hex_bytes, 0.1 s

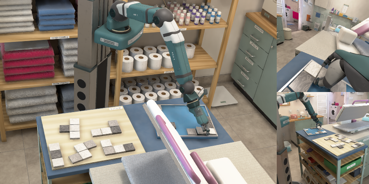R 454 1204 1445, 38 92 8, 22 0 -97, 27, tips 15 17 125, 14 74 125, 6 45 62. Base. Camera 2099, 6 57 82, 100 -10 0

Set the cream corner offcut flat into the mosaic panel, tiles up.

800800800800800800A958087E38027FD8297FF800800800800800800
